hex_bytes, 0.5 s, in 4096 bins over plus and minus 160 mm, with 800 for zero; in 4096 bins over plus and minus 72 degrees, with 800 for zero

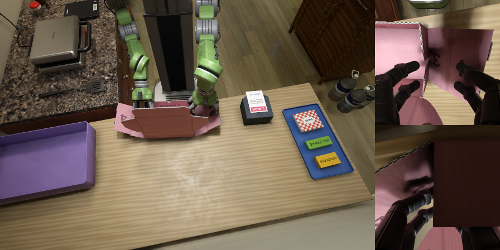R -238 851 443, 0 66 -75, 100 0 1, 0, tips 19 -5 146, 18 7 147, -18 6 145, -18 -6 146. L 29 783 445, -6 100 0, 100 6 2, 58, tips 18 37 146, 18 -37 146, -18 -38 147, -18 37 147. Base. Camera 897, -4 90 43, 100 4 0

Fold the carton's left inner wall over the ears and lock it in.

800800800800800800FFF800800800800800800800800800800800800815DD97437367FB7F38A9800800800800800800800800800800800800800800800
